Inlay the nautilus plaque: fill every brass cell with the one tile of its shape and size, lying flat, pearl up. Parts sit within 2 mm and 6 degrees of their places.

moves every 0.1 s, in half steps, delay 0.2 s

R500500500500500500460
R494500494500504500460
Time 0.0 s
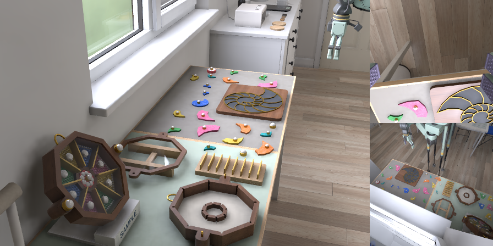C527 R662634683500600500457500410120e749596673

R484500482500510500460
R468504466500518500500e473488515
R453506452500526500500e461492528
R440512440500534500460e442496540
R430520428500540500460e428490543
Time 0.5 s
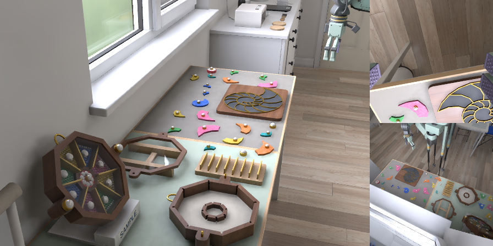C527 R656635676500600500445500416113e744593676

R421528420498542501460e412488546
R422532422498544501460e404496546
R424536422499544503460e390512549
R426540423501542502460e385512542
R425542424501542502461e377518536
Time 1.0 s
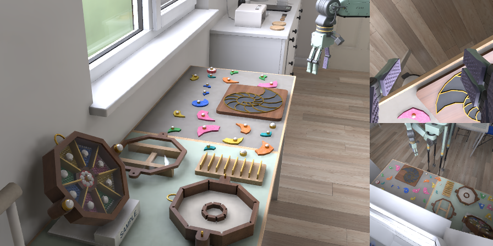C527 R636642656501600500418501443069e720592688

R425542426498542501500e373526529
R424544422498544501500e366530521
R427544425499542503500e375518503
R425542426499542503500e375520492
R423542424501544502500e374520482
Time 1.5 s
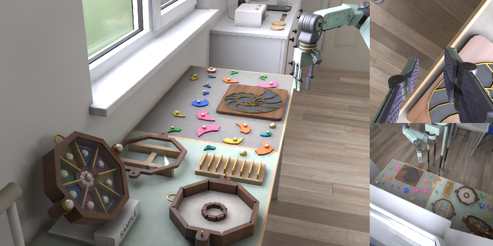C527 R615655634501600500402501482030e685596694

R422540422501544502500
R424536422499544503500e390500458
R422532422499544503500e389522456
R423532424499544503500e393528451
R429530431501540502500
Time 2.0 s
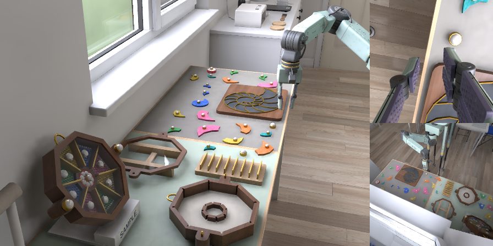C527 R596663615501600500402501518030e653600685

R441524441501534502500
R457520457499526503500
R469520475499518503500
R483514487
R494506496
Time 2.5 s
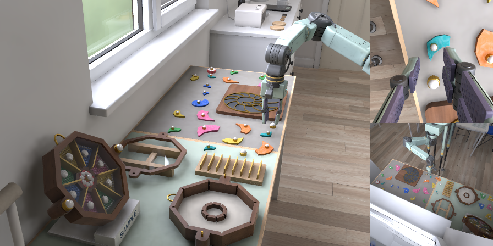C527 R582670601500600500410500545030e635602674

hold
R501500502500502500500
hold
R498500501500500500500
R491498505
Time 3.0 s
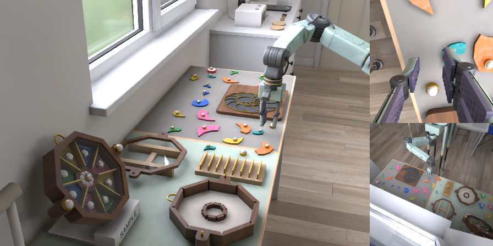C527 R581671601500600500411500546030e635602673

R478496511500496500500
R471498516
R474502517500496500500
R481504513
hold
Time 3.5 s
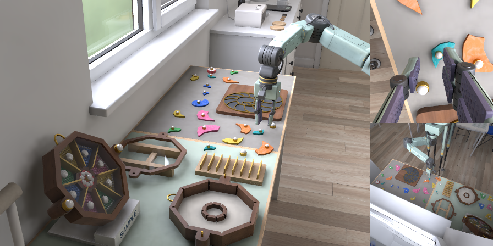C527 R576671604500600500410500544030e634603673

hold
R500502500
R498514501
R497526499
R499532498500498500500
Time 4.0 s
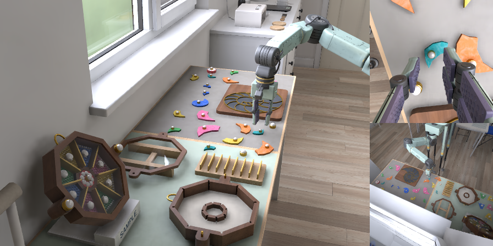C527 R575672605500600500410500543030e633604673

R502530499
R500526500
R500518500
R500510500
R500506500
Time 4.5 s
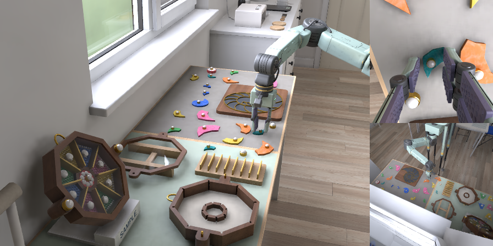C527 R575679604500600500410500543030e632608673

hold
hold
R500502500500500500470
hold
hold
hold
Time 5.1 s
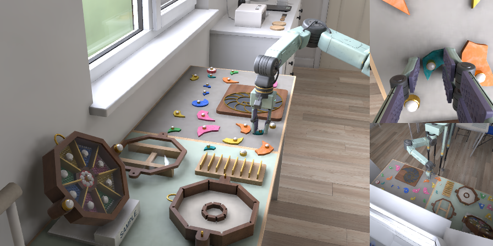C527 R575680604500600500410500543027e632608673

R500500500
hold
hold
hold
hold
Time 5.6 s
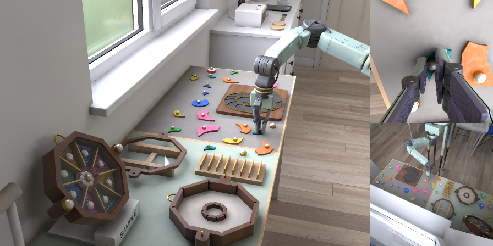C527 R575680604500600500410500543009e632608673

hold
R500484500
R501464502
R501442508500498500500
R503434522500494500500
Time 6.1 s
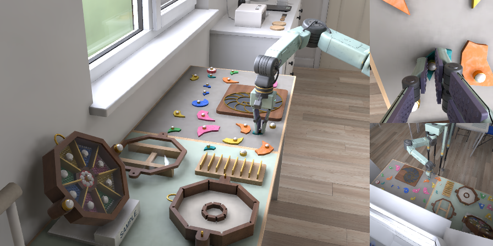C527 R575676604500600500410500543009e633606673

R507442559500482500500
R510462596500472500500
R513478618499466498500
R514490622499464498500
R513496622502464499500
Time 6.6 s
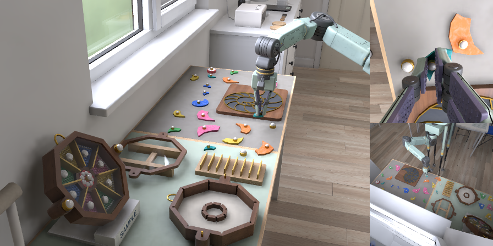C527 R577664619499600500404500528009e645603682

R513500622502464499500
R514500622502464499500
R513502622500462500500
R513506622500462500500
R513512618502464499500
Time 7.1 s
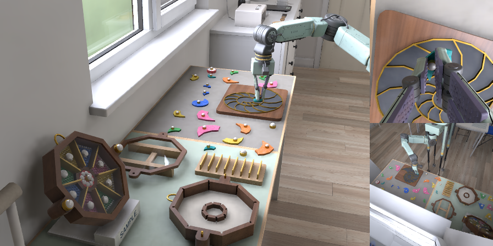C527 R581663652500600500400500496009e663608693

R513518603503470501500
R510522581503476501500
R505524553502482499500
R502522531500490500500
R500514513500496500500
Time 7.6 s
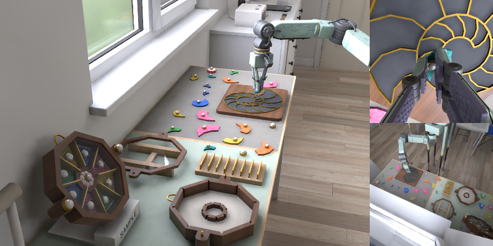C527 R584668679500600500406500467009e672614697

hold
hold
hold
R503502497
R506506494
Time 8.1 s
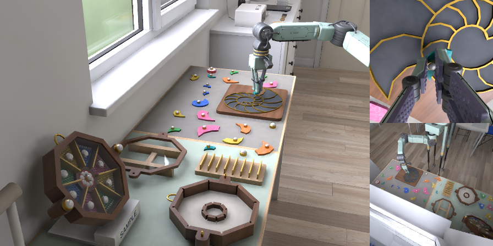C527 R584670681500600500406500465009e673615697

R505510496
R502512499
R500514500
R500516500
R500516500
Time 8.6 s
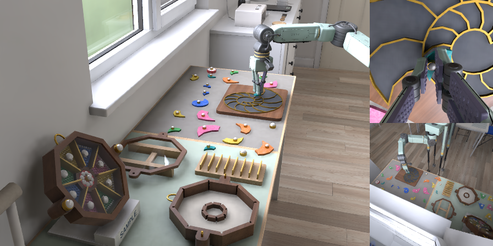C527 R585673680500600500406500466009e673616697

R500514500
R500510500
R500508500
R500506500
hold
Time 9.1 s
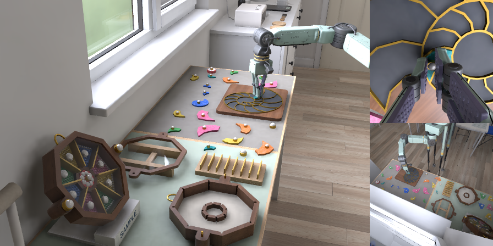C527 R585676680500600500406500466009e673618698

hold
R500502500500500500510
R500502500500500500507
hold
hold
hold
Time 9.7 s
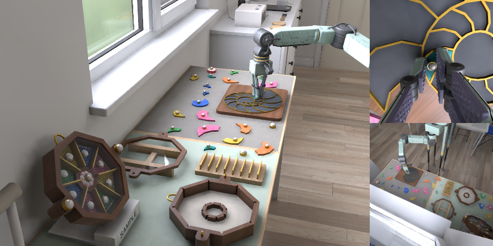C527 R585676680500600500406500466016e673618698

hold
R499486498
R498470494500502500514
R491458478500506500500
R484458457500512500500
R472466427500520500500
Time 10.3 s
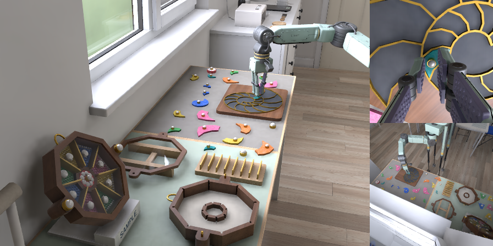C527 R584671678500600500405500467016e672615697

R464480404500526500500
R460488391500530500500
R458496392500532500500
R459498394500530500500
R460500391500530500500
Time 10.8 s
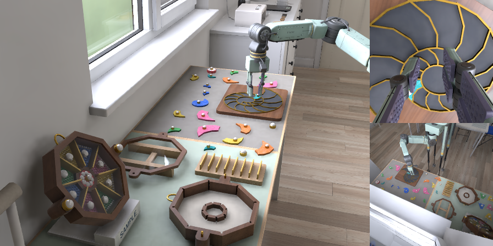C527 R575666654500600500400500491030e657609691

R461500393500530500500
R461500395498530501500
R459500394499530503500
R459500394501530502500
R460500391500530500500
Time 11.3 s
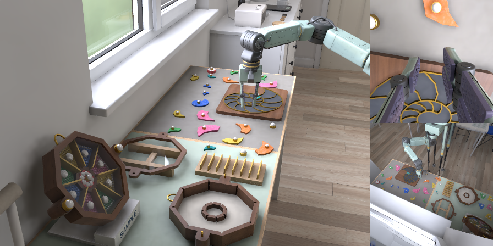C527 R564665626500600500402500518030e638607678

R460504391498530501500
R461510395499530503500
R463518399501528502500
R468526416500524500500
R474532433498520501500
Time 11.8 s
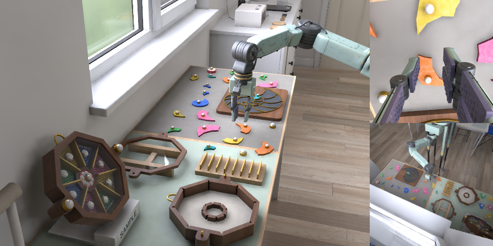C527 R553667597500600501410500544030e620606658

R485532461499512503500
R493528479
R498516492
R497506499
R501500502500502500500
